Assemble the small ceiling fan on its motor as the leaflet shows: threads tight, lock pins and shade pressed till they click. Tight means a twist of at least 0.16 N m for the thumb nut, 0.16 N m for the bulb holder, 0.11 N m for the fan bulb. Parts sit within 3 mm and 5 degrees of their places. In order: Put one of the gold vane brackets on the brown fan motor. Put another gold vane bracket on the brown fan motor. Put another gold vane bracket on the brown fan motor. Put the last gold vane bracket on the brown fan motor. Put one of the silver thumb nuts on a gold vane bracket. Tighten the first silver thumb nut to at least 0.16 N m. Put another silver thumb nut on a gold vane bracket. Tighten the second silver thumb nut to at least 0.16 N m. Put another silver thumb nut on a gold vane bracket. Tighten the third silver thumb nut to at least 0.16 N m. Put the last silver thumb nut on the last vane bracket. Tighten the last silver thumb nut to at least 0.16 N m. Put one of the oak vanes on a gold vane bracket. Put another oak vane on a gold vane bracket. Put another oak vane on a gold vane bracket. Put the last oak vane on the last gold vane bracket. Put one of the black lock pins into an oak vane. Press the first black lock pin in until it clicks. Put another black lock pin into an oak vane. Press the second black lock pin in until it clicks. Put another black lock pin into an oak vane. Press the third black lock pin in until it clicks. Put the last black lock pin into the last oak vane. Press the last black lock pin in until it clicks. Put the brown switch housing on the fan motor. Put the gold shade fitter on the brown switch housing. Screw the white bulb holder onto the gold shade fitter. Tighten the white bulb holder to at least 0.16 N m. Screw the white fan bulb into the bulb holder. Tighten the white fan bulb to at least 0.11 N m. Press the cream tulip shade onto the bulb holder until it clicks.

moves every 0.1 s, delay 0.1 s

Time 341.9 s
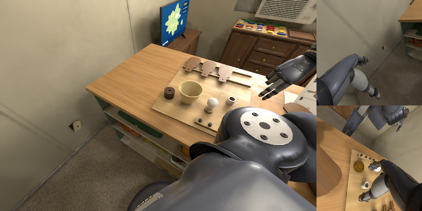C550 R614586341490598518415501447088t515495624i524598625m506598625r490540566l478539560e622543273 L384571240500600500565500424096t515512623i521394624m504394625r487393622l472396602e392548144 E460550

R501501500 B500500556
B500500545
L501501501 B500500532
R501501499 B500500517
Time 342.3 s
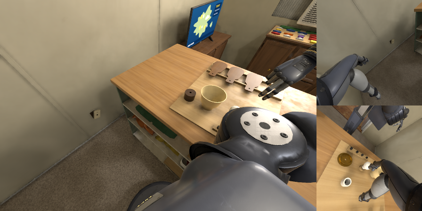C550 R614586341490598518415501447088t515495624i524598625m506598625r490540566l478539560e623543273 L384571240500600500565500424096t515512623i521394624m504394625r487393622l472396602e392547144 E460550

L500501501
R501501499 L500501501
hold
hold
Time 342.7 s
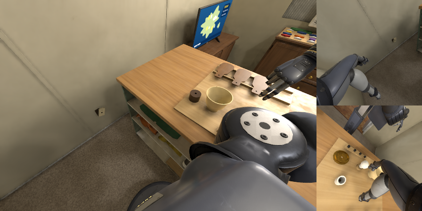C550 R614586341490598518415501447088t515495624i524598625m506598625r490540566l478539560e622543273 L384571240500600500565500424096t515512623i521394624m504394625r487393622l472396602e392548145 E460550

R500501500
hold
hold
R497499512500505500500
R494498525500512500500
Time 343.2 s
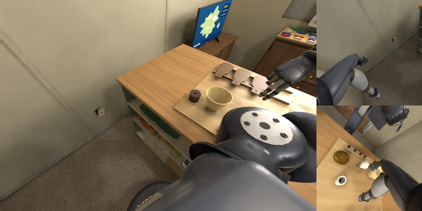C550 R615586340490598518415501447088t515495624i524598625m506598625r490540566l478539560e622543273 L384571240500600500565500424096t515512623i521394624m504394625r487393622l472396602e392548145 E460550

R492503540500518500500
R490510550500523500500
R490514555499525500500
R491516556500525500500
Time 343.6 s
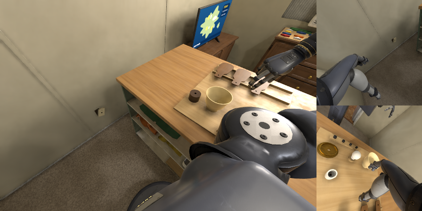C550 R611587356495598520405501470088t515495624i524598625m506598625r490540566l478539560e622543283 L384571240500600500565500424096t515512623i521394624m504394625r487393622l472396602e392548145 E460550

R492517557501525500500
R493518557501525500500
R493519557500525500500
R493519557500525499500
